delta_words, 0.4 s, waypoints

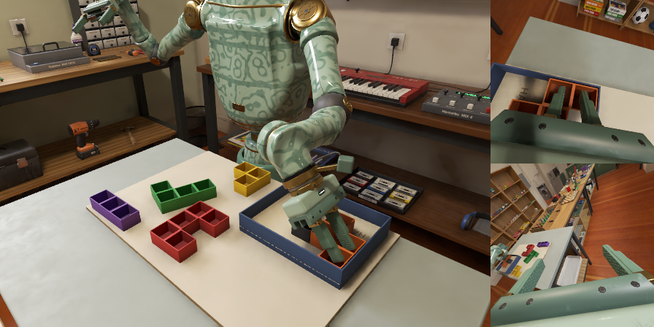R -525 139 1243, -20 42 -89, -92 23 32, 110. L 157 426 460, 47 77 -43, -68 0 -73, 28. Camera 1275, -1 48 88, 100 3 0

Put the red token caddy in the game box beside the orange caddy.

R right 0 L left 23 up 44 away 15 tipright 1
